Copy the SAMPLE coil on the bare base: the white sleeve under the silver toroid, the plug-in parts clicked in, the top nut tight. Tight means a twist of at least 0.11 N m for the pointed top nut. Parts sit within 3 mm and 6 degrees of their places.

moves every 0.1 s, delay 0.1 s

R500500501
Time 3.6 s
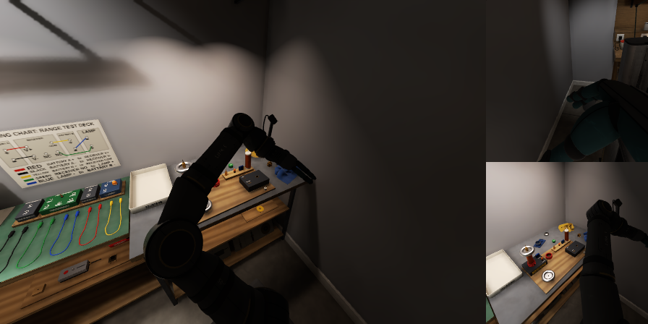C532 R543570348567566533541503409080t513490603i518589604m503590605e468570290 E460533

B501497499
B505490496
B509479493
B514469490
B518460486
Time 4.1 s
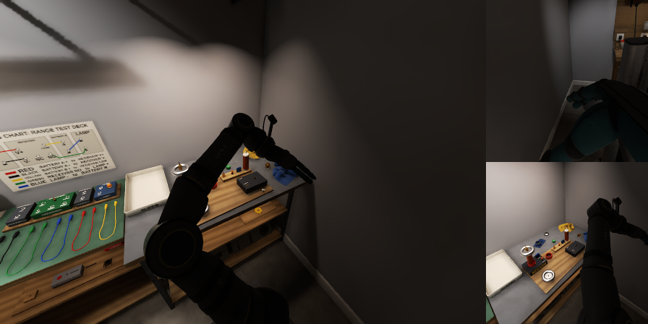C532 R543569348567566533541503409080t513490603i518589604m503590605e468570289 E460533

B522452483
B524445481
B526440480
R501500501 B527437478
B527437478
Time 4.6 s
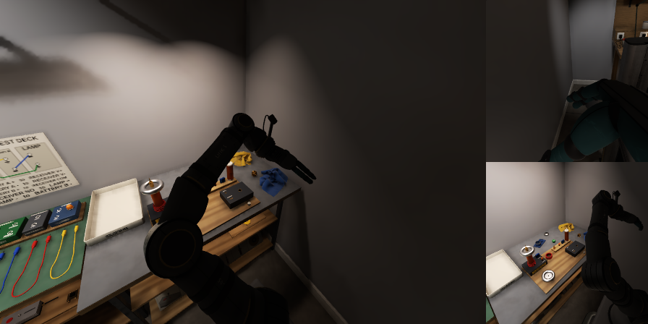C532 R543570348567566533541503409080t513490603i518589604m503590605e467570287 E460533

B527438478
B526441480
B524445481
B521452483
B518460486
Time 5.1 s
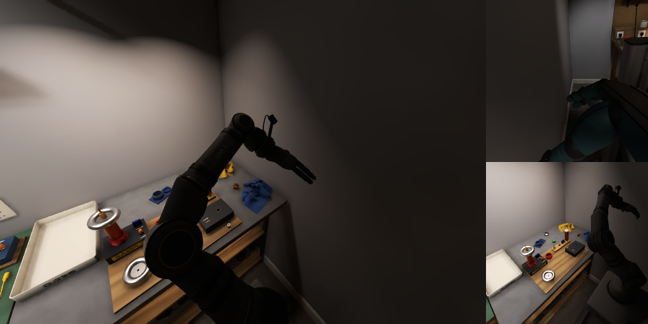C532 R543570347567566533541503409080t513490603i518589604m503590605e467570287 E460533

B514470490
B509480493
B504490497
hold
hold
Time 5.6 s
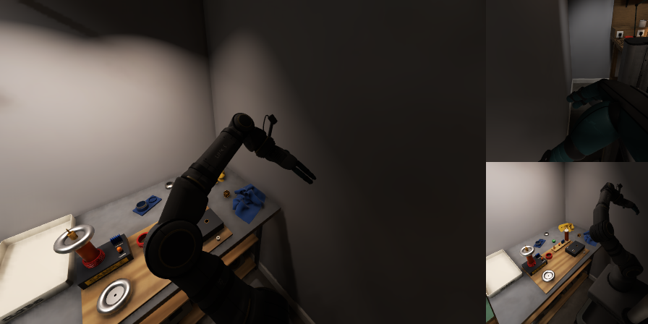C532 R543570347567566533541503409080t513490603i518589604m503590605e468570289 E460533

hold
hold
E501500
E514501
E542502
E576504
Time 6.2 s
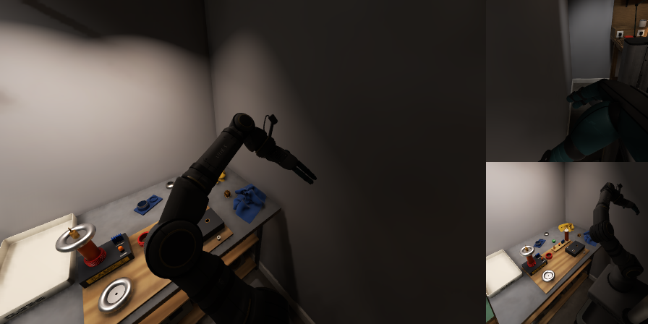C532 R545570347568566532540503409080t513490603i518589604m503590605e469570290 E461533

E604505
E614505
E604505
E574503
hold
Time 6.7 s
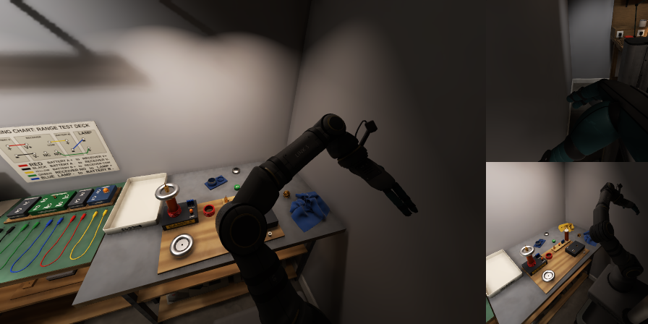C534 R595569312575566497494503400080t513490603i518589604m503590605e502569297 E488534

hold
hold
hold
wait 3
R501500501
R503503502499499501500
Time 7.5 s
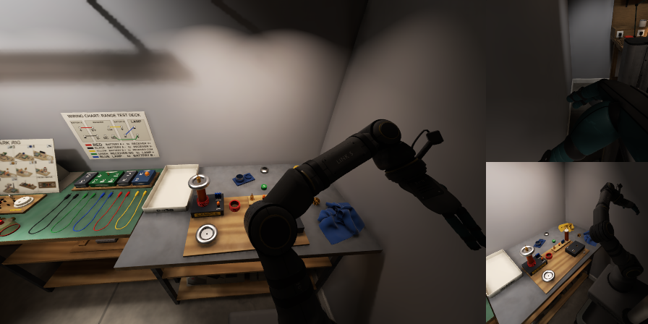C534 R607569298574566486479503402080t513490603i518589604m503590605e512569296 E497534

R506508505497499502500
R509514508495498504500e506499502
R512521512493496506500e509497502
R515528515491494508500e511496502
R517535518490492509500e514497504
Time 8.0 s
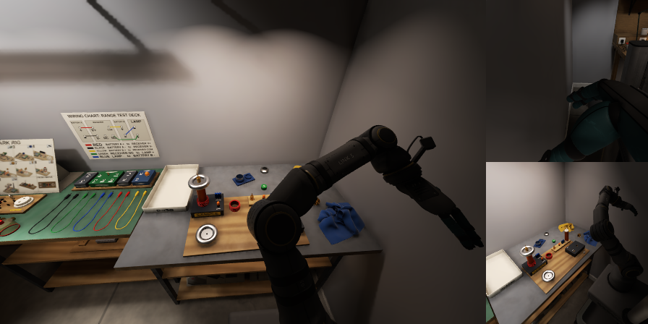C534 R609573300571568485482497402080t513490603i518589604m503590605e514569297 E497534

R518541522489491511500e516497504
R517546525488489512500e518496503
R514551528488486514500e519495502
R510555531489484515500e520494501
R505558534490481515500e520494499
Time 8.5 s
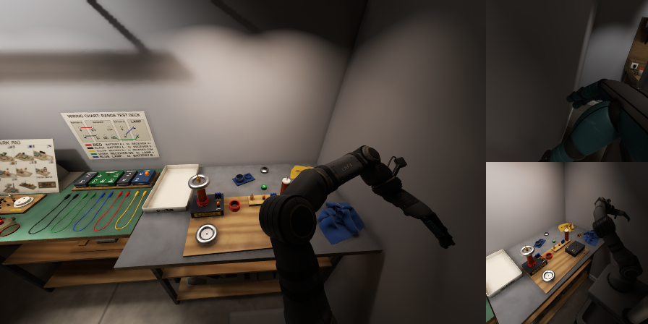C534 R616594310560578482500477403080t513490603i518589604m503590605e521567299 E497534

R499559538491479515500e520493498
R492558541493476516500e520493496
R484554545495475516500e520492494
R476549547497473515500e519491492
R468542550500472514500e518491490
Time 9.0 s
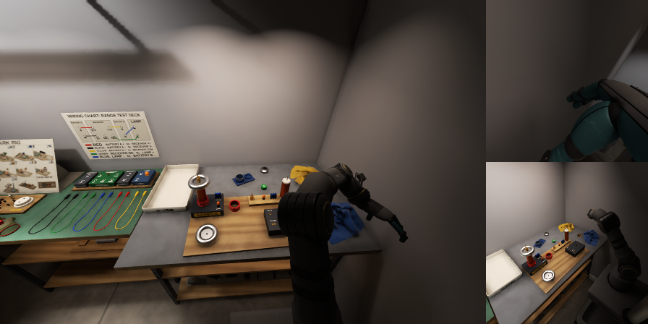C534 R614619327546588489537469412080t513490603i518589604m503590605e530565298 E497534

R461535552502471514500e516490488
R454526552504470513500e514491487
R449517552506470511500e512490486
R445507550508471509500e510490485
R443499547509472508500e508490484
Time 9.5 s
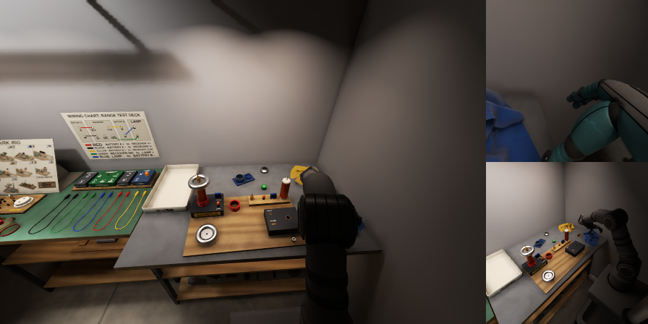C534 R596632350530595509575482436080t513490603i518589604m503590605e537562294 E497534

R443492542510473507500e506491484
R443487537510475506500e504492484
R446483532510477504500e503493485
R449481527509479503500e502494487
R455481522508482502500e501494488
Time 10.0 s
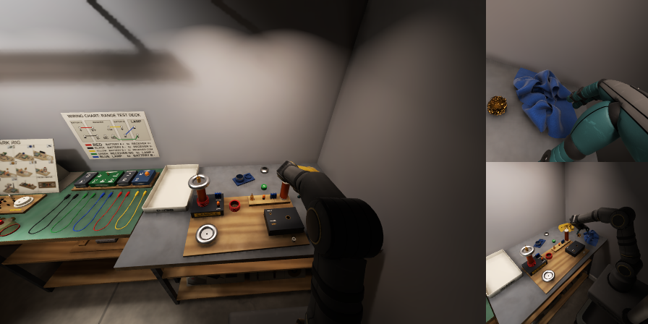C534 R571628368515594530594496467080t513490603i518589604m503590605e539558287 E497534

R461483517507484502500e501495490
R468485513506487501500e500496491
R475489509505490501500e500497493
R484492506
R492496503502497501500
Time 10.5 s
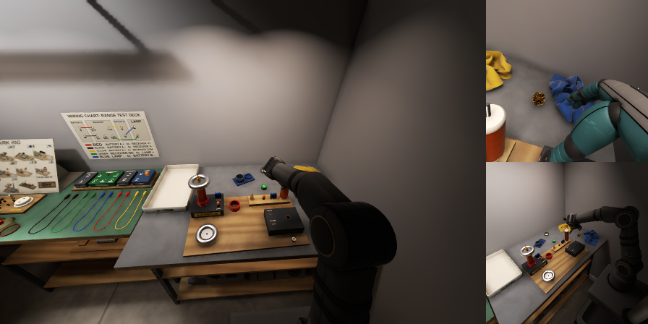C534 R557621375506591541599499486080t513490603i518589604m503590605e539556283 E497534

hold
hold
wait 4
R501499501
hold
hold
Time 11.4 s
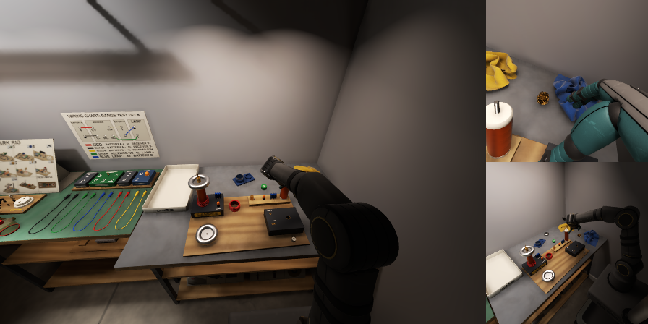C534 R554620376505590543599500489080t513490603i518589604m503590605e539556283 E497534

R501500500
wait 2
R501506508500499500500t500504501i500497501m500496500
R501513517500496500500t500509501i500491501m500491500
R502523530500492500500t500511501i500489501m500488500
R502528537500489500500t500513500i500488500m500488500
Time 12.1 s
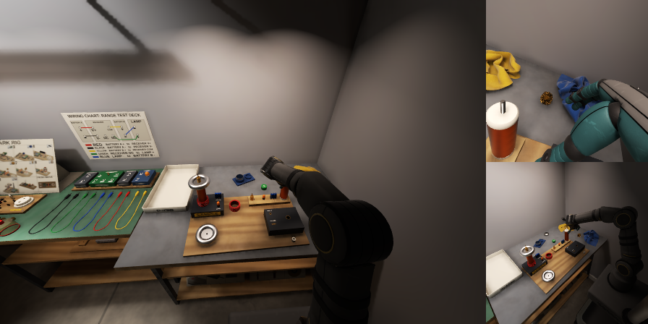C534 R555623379504591542600500491075t513495604i518583606m503584605e540557285 E497534

R502530540500488500500t500511500i500490500m500489500
R500527538500488500500t500509500i500495500m500497500
R499521532500491500500t500502500i500499500m500499500
R499514524501494500500t500505500i500498500m500498500
R499508515501497500500t501515498i500491499m500494499
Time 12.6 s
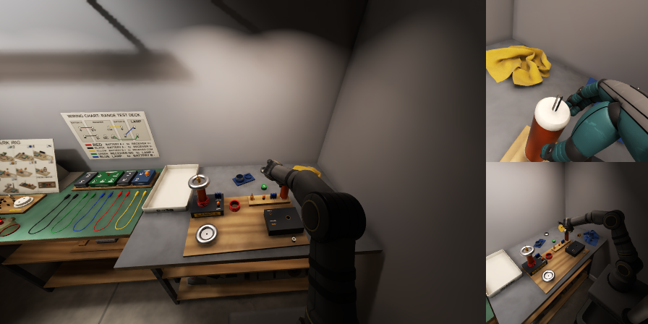C534 R555634394497591542600500507053t513508605i518573606m503574605e542564297 E497534

Rt499500500i500499500m500498500
Rt500496500i500501500m500499500
hold
Ri500501500
Rt500503500i500497500m500497500
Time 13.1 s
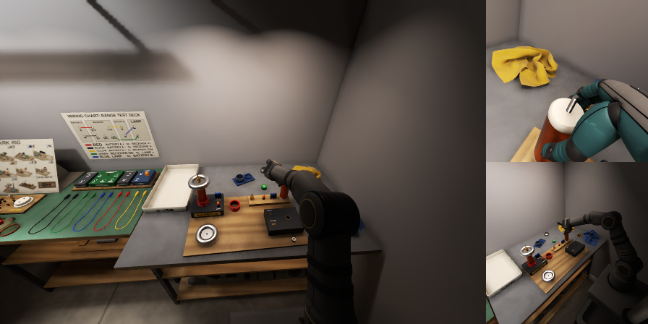C534 R555636397496591542600500509049t513508604i518571605m503571605e542566300 E497534

Rt500510500i500491500m500492500
Rt500512500i500488500m500488500
Rt500508500i500491500m500491500
Rt500503499i500499499m500501499
Rt501512498i500496499m500501499
Rt502520495i499491497m500498498
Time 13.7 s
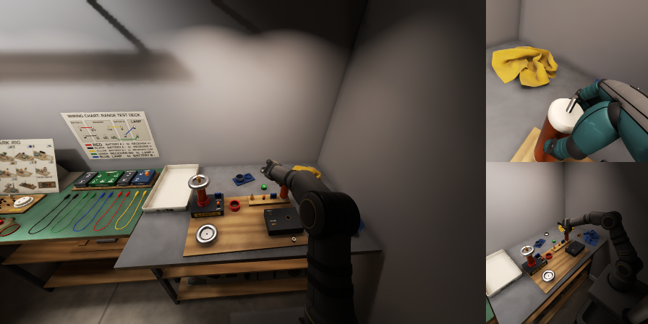C534 R554636397496591542600500509036t513514605i518563606m503562606e542566300 E497534

Rm500496499
Rt502519495i499485497m500492498
Ri500485497
hold
Rt501519495
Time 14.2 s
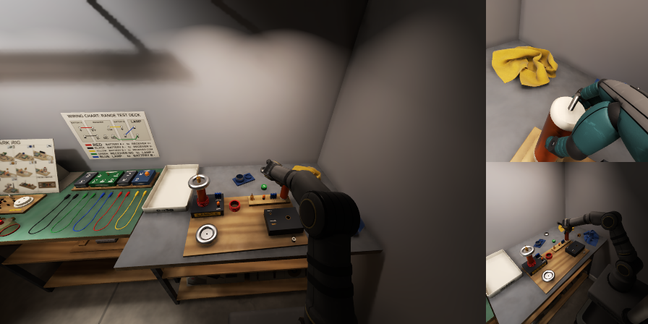C534 R554636397496591542600500509034t513517604i517564605m503564605e542566300 E497534

hold
hold
R501490500
R501481499
R500474494500498500500
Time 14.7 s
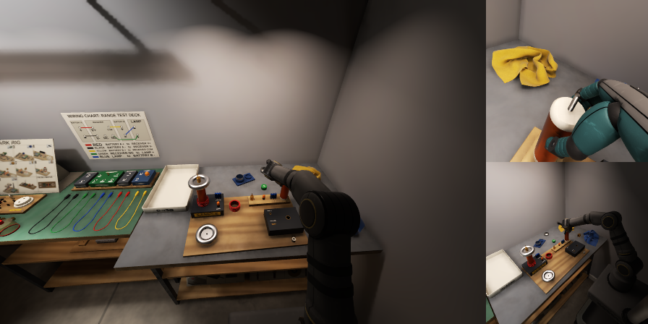C534 R554635397496591542600500509033t513517604i518563605m503563605e542566300 E497534

R500474486500497500500
R499477472500495500500
R498481459500494500500
R497486448500492500500
R497490443499492500500
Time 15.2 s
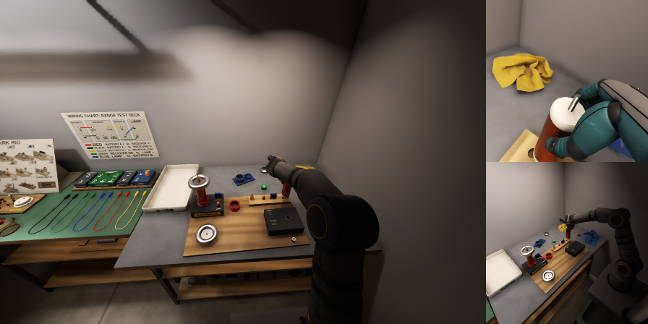C534 R554625389494590542599500514033t512517604i518563605m503563605e541559289 E497534

R497495443499492500500
R497498446499493500500
R497501455499493500500
R498502466499494500500
R499502481
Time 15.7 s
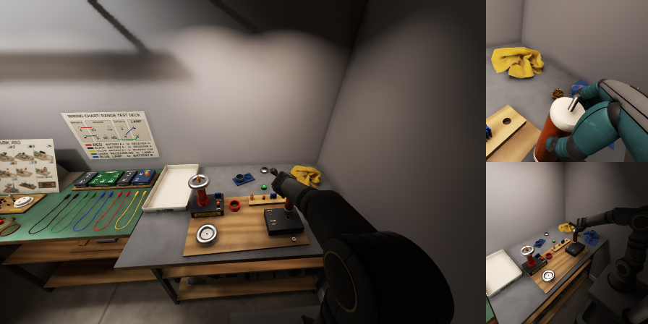C534 R552623368490590542597500524033t512517604i518563605m503563605e536551266 E497534

hold
R500501498
hold
hold
R500502501t503523493i499484496m501492498
R499506501499500499500t503527491i499481495m501490498
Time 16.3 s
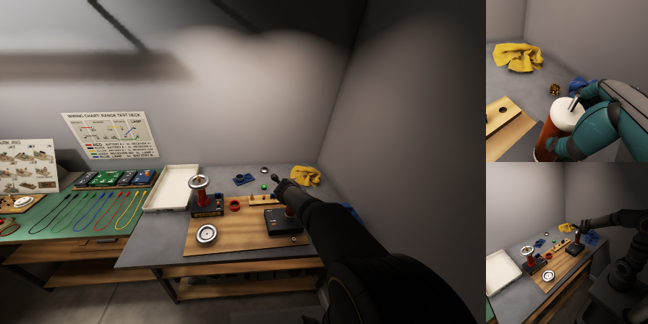C534 R551623361488591541596500528033t512517604i518563605m503563605e535551260 E497534

R498509501t503528491i499480495
R499510500
R500510500
R501510500
R500509500
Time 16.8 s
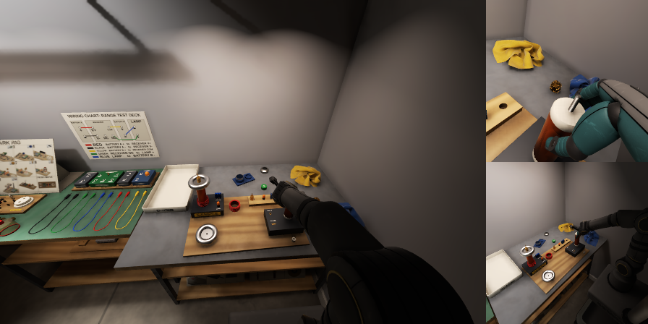C534 R551627361489591540596499528033t513517604i518563605m504563605e535551262 E497534

R500508501
R500507501
R501508500
R501509500
R501511501
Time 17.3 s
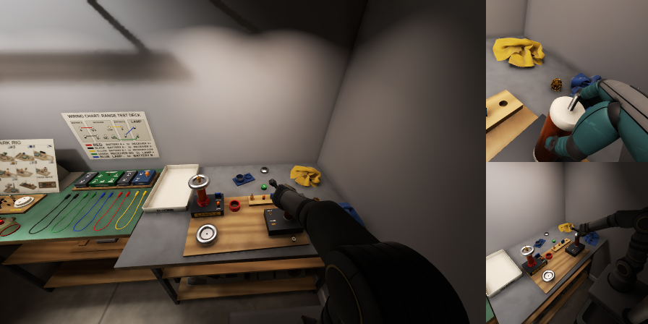C534 R551629361489591540596499528033t513517604i518563605m504563605e536551264 E497534

R500513501
R500514501
hold
hold
hold
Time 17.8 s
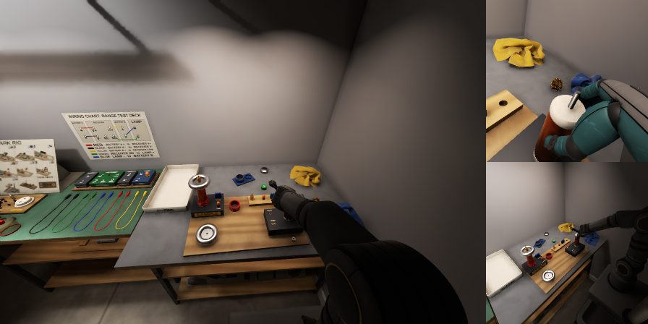C534 R551630362489591541596498529032t515518604i519563605m504563605e536551265 E497534

hold
R500509501
R500506501
R500503501
R500501501
R500499501
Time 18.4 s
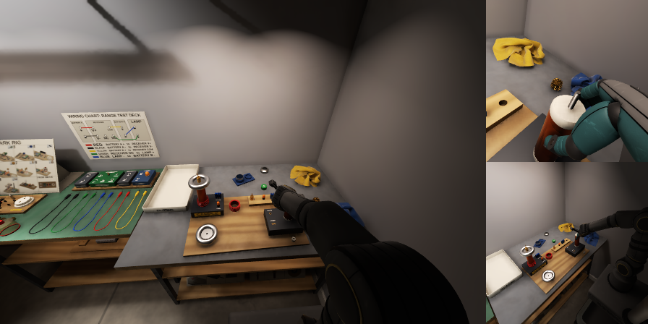C534 R551630361489591540596498528033t514518604i518563605m504563605e536551264 E497534

R500497501
R500497501
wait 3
Rt501515497i500490498m500495499
Rt501500500i501500500m500499500
Rt500499500i500501500m500501500
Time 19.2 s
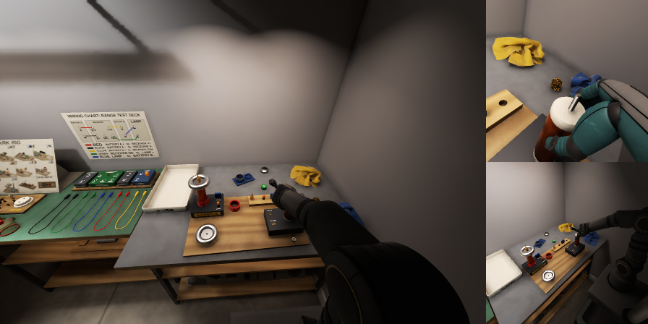C534 R551629361489591540596499528033t513517604i518563605m504563605e536551264 E497534

Rt500499500i500502500m500502500
Rt500499500i499502500m500502500
Rt500498500i500502500m500503500
Rt500491500i500508500m500508500
Rt500490500i500509500m500509500
Ri500506500m500505500
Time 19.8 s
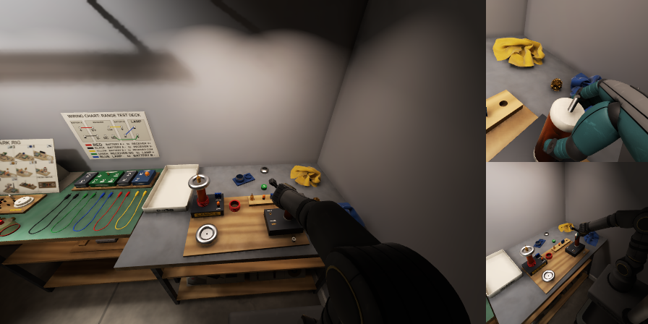C534 R551629361489591540596499528040t513514605i518566605m503567606e536551263 E497534

hold
R502499499t500497500i500501500m500501500
R504495491t500494500i500506500m500506500
R506489482t500494500
R505483470501498501500
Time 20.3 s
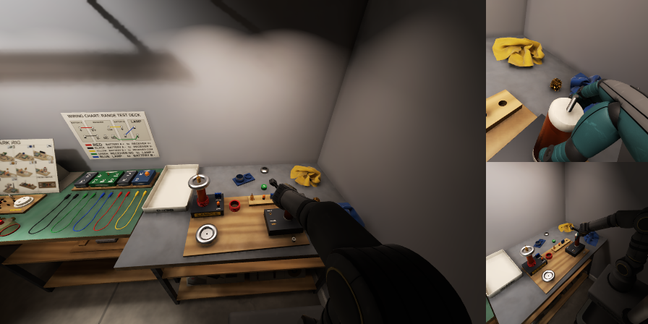C534 R551629360489591540596499528059t513503605i518575606m503575606e535551262 E497534

R502482464502497502500e484505449
R493488465503495502500
R482496472504493502500
R467507484505491503500
R457516495506490504500
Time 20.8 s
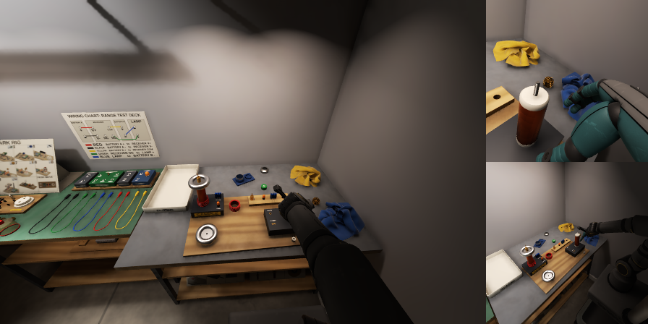C534 R550623348486590542595500532068t513499605i518580606m503579606e530553244 E497534

R450524508506490504500
R448529517506489504500
R448531525506489504500
R451531529506489505500
R461524526505492505500
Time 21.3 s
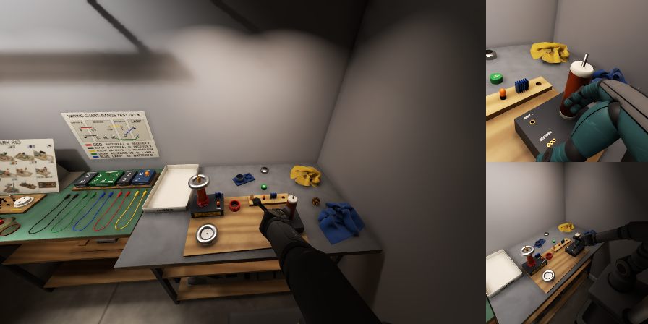C534 R529632350475584548588500547068t513499605i518580606m503579606e526553247 E497534

R473516520503494504500
R482510515503496503500
R487517511500496500500e533503542
R487513511501497501500e557509551
R487505513503497502500e569518552
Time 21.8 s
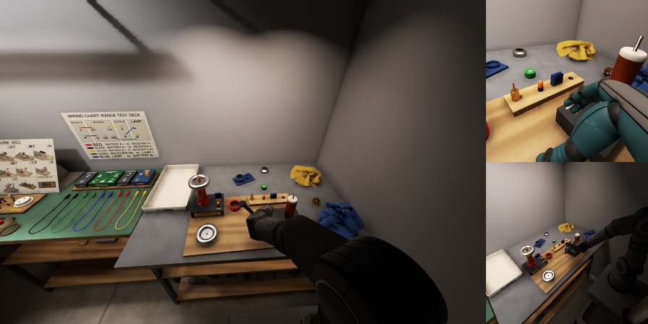C534 R516640358467581549584501555068t513499605i518580606m503579606e534551266 E497534

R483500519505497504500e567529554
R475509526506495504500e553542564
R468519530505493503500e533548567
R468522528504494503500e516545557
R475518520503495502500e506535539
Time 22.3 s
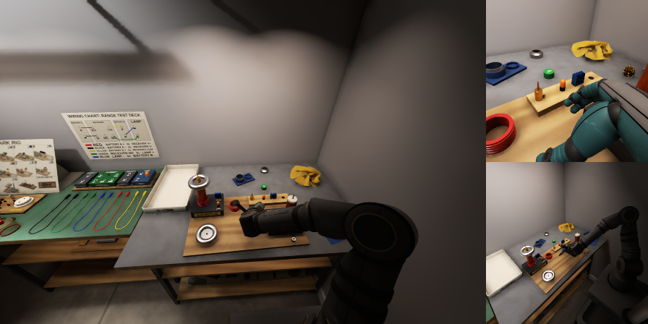C534 R507645367461577550580501560068t513499605i518580606m503579606e559564291 E497534

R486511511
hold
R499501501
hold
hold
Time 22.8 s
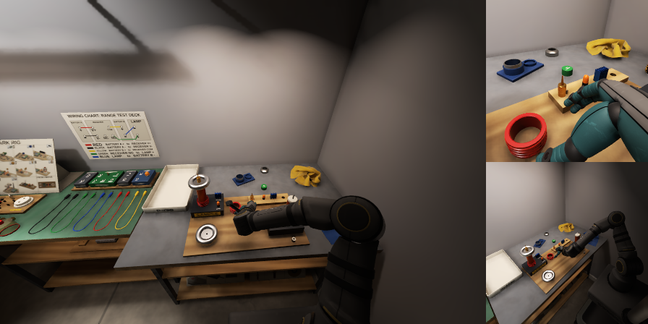C534 R501649372458575551577500563068t513499605i518580606m503579606e561573301 E497534

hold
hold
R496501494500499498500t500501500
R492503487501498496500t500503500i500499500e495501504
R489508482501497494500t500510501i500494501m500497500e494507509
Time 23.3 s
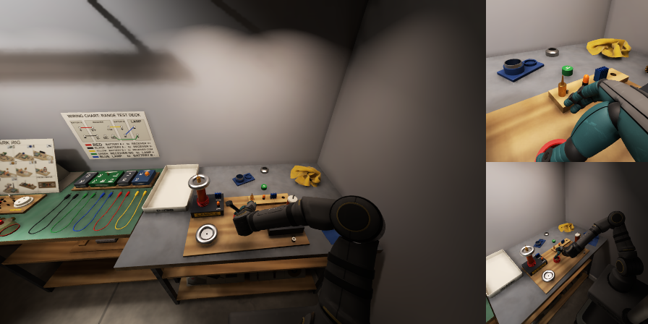C534 R501649372458575551577500563068t513499605i518580606m503579606e560573301 E497534

R490513482502497493500t500502500i500499500m500499500e495513514
R493517487501497493500t500509500i500494500m500496499e495515515
R497518493501497494500t500496499i500501499m500500499e495515514
R499513498501498496500
hold
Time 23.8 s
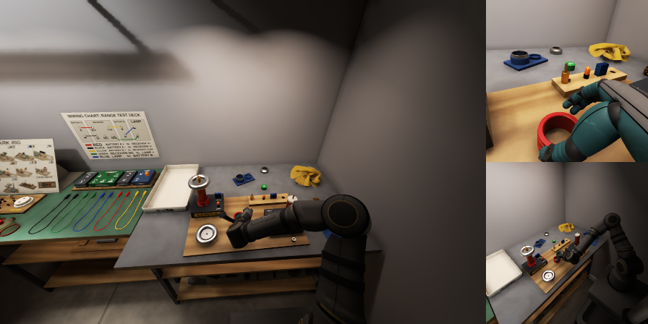C534 R497655366463578550574492567056t513506605i518574606m503576605e558577306 E497534

R500502500
Rt500499500
hold
Rt500504500i500496500m500497500
Rt500510500i500491500m500491500
Rt500513500i500488500m500488500
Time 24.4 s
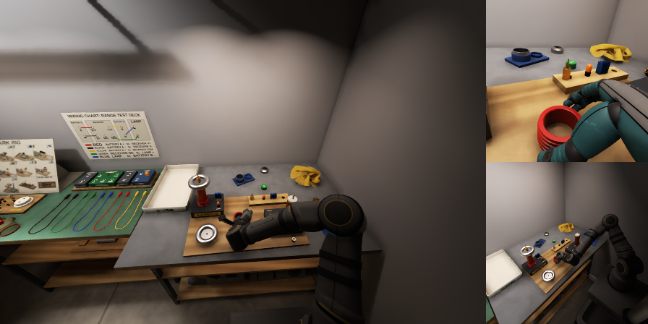C534 R497657366464578551573490567063t513501604i518577605m503577605e558579308 E497534

Rt500504500i500498500m500499500
Rt500506500i500496500m500501500
Rt500512499i499494500m501500500
Rt501513499i499491500m500497500
Rt501514499i499489499m500495500
Ri500488499m500494500
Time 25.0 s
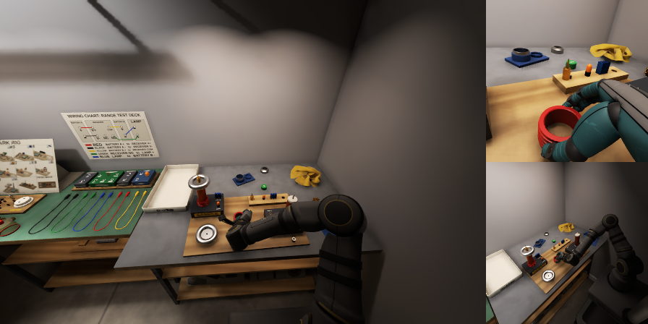C534 R497657366464578551573490567049t513509604i518571605m504571605e558579308 E497534

hold
Rm500496499
Rt501514498
R501498500
R502489500500499500500e508500496
R504478500500498500500e517498490
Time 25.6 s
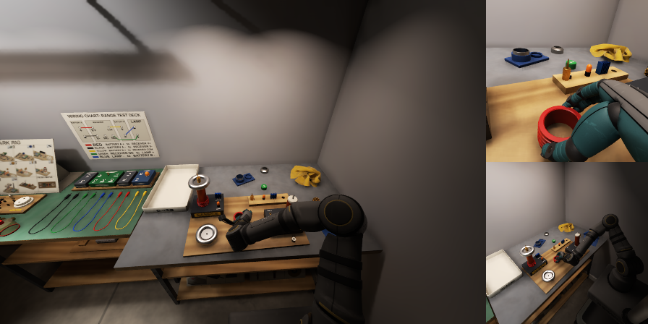C534 R497657366464578551573490567048t513509604i518570605m503570605e558579307 E497534

R511463500500496500500e527489477
R520453500500494500500e532480462
R529448499500492500500e537477449
R535447498500491500500e540482442
R539449498500491500500e542492440
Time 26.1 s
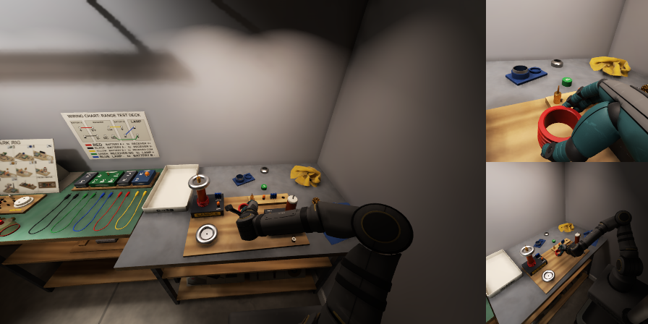C534 R502642365461579548569490572048t513509604i518570605m503570605e569573296 E497534

R543450498500491500500e540501439
R546453498500491500500e536507439
R548454498501491500500
R550456498501490500500
R551458498501490500500
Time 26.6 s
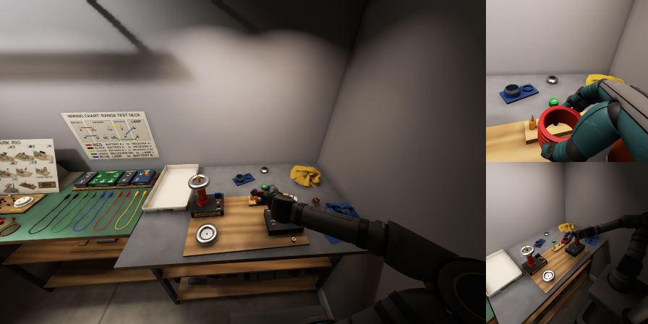C534 R522619364454579541557490581048t513509604i518570605m503570605e585573270 E497534

R553462498500489500500
R554467498500489500500
R550477498500489500500
R544489498500490500500
R532504499500492499500
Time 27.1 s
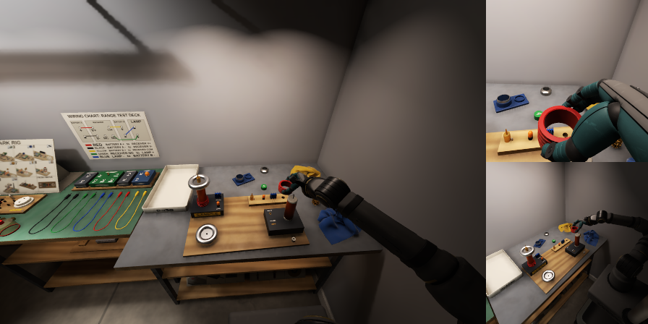C534 R542605362449578535545490589048t513509604i518570605m503570605e595587255 E497534

R521516499500494499500
R510525500e507520496
R504527500500498500500e505516497
R501520501
hold
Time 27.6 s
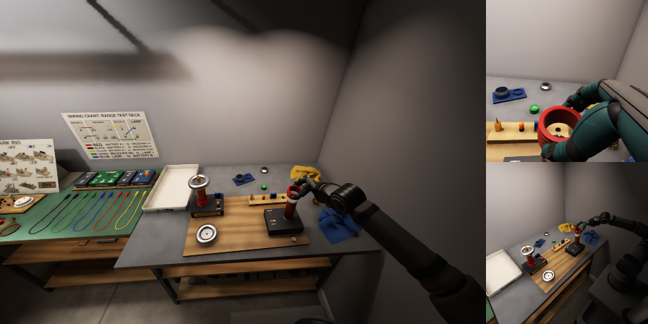C534 R551612361446578531538490592048t513509604i518570605m503570605e599597252 E497534

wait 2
R500500500
hold
R499503500499500500500
R499506501498500500500
R499509501
R500510501498500500500
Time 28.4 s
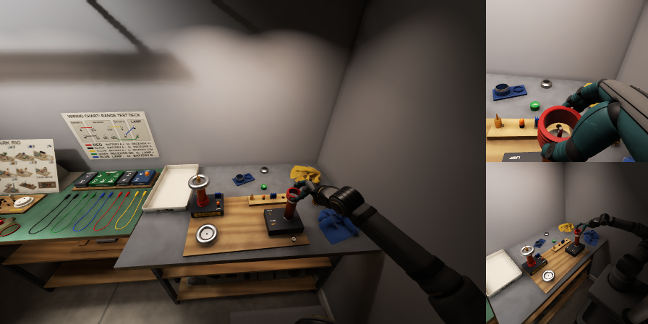C534 R551614361446579530537491592048t513509604i518570605m503570605e600598252 E497534

R500513501
R500517501
R499524500
R500530500
R500534500
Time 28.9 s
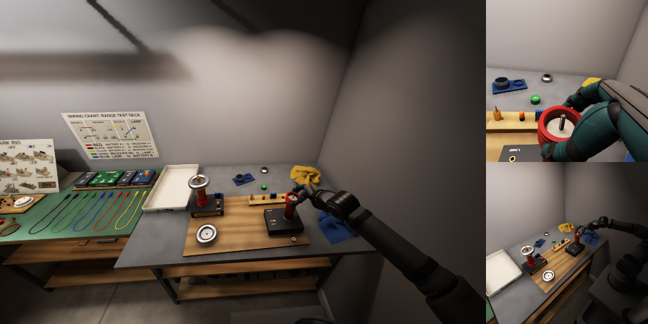C534 R551621361446579528537492592048t513509604i518570605m503570605e600599252 E497534

R500537500e502509499
R500537500e503511499
R500537500e503513501
R500534501
R499530500
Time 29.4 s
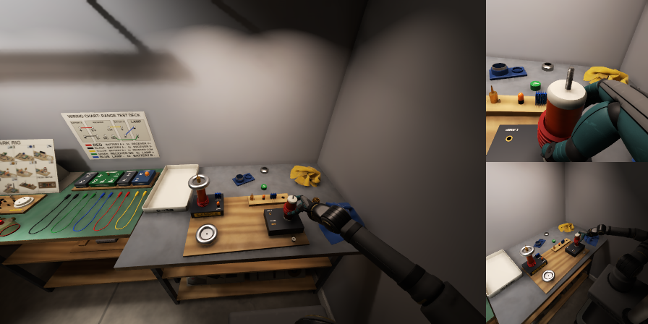C534 R551636361446579529537492592048t513509604i518570605m503570605e601603251 E497534

R500523500
R500516500
R500509501
hold
hold
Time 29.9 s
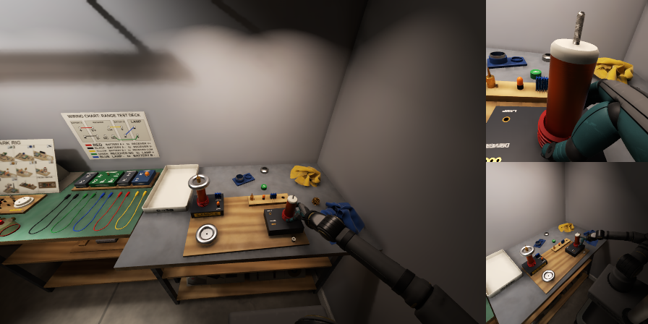C534 R551646361446579529537492592048t513509604i518570605m503570605e602606252 E497534

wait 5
R500501501t501507500i499495500m500498500
Rt500501500i500499500m500499500
Rt500499500i500501500m500501500
Rt500499500i500502500m500502500
Rt500498500i500502500m500503500
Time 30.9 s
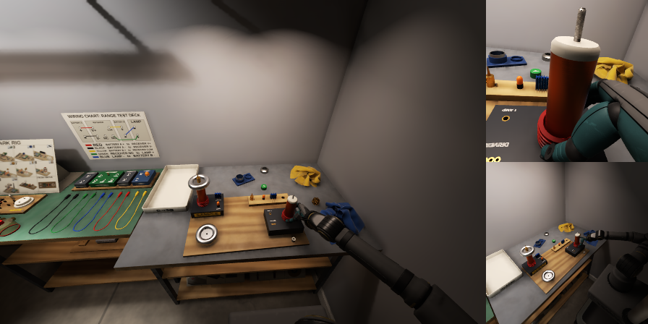C534 R551647361446579529537492592051t513507604i518571605m503571605e602606252 E497534

Rt500498500i500503500m500503500
Rt500491500i500508500m500508500
Rt500492500
Rt500494500
R501499500
R506495498
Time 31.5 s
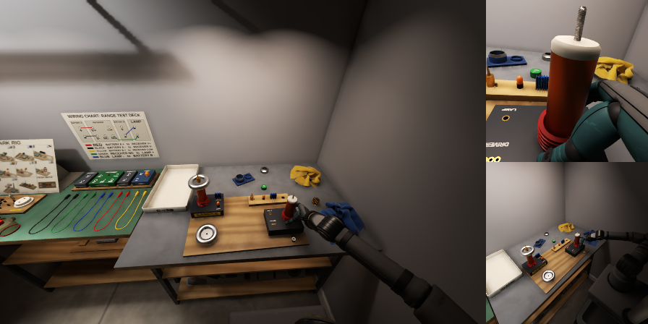C534 R551647361446579528537492592068t513499604i518579605m503579605e602606252 E497534

R513491496500500499500
R519486494500499497500
R521483494499498495500
R520483496499497494500
R516485498498497494500
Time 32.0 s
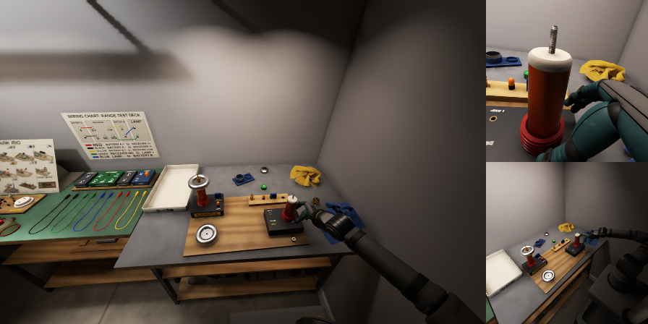C534 R557642359449581528536491593068t513499604i518580605m503580605e600604248 E497534

R510490500
hold
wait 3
Ri499501500m500499500
Rt500498500i498503500m500490499
R500500500t500495500i496506500m501467485
